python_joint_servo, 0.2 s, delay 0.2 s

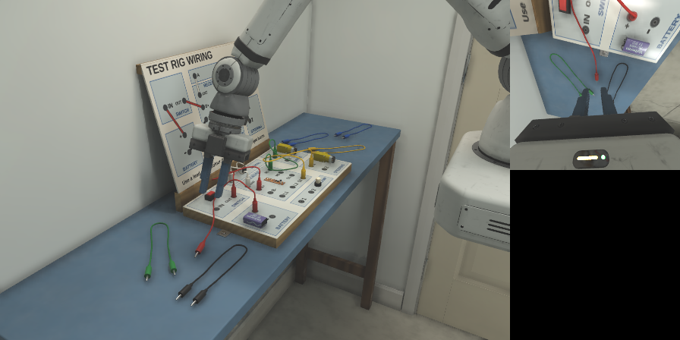R joints -27 44 102 33 25 71, 564 310 947, 8 30 -95, -95 -27 -17, 22. Torso joints 613. Base. Camera 91 908 1346, 48 -77 -43, -85 -53 0
arm.servo_j([-0.465, 0.768, 1.779, 0.569, 0.442, 1.234])
arm.gripper.move(0.022)
torso.move(0.613)
base.move(0.000, 0.000, 0.000)

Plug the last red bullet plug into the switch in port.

arm.servo_j([-0.446, 0.892, 1.640, 0.568, 0.594, 1.337])
